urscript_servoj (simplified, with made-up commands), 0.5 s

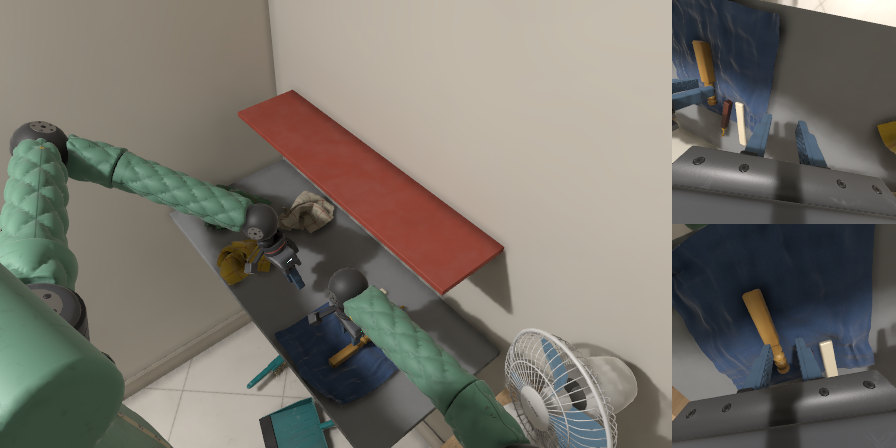R joints 72 9 -96 98 -114 82 -87, 632 214 49, 7 2 -100, 2 100 2, 32. L joints 76 81 -101 123 78 -48 47, 593 408 86, 22 -31 -92, -4 94 -33, 34. Torso joints 752. Base. Camera 208 -330 1164, 39 57 -72, 82 -57 0
right: servoj([1.2534, 0.1580, -1.6816, 1.7107, -1.9888, 1.4372, -1.5261])
right: rq_move(181)
left: servoj([1.3198, 1.4174, -1.7673, 2.1477, 1.3549, -0.8352, 0.8192])
left: rq_move(176)
set_torso([0.752])
set_base([0.000, 0.000, 0.0000])

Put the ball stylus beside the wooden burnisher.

right: servoj([1.2564, 0.0935, -1.6748, 1.6086, -2.0392, 1.4392, -1.4175])
right: rq_move(188)
left: servoj([1.3156, 1.4266, -1.7604, 2.1245, 1.3994, -0.8212, 0.7864])
set_base([0.000, 0.000, -0.0002])
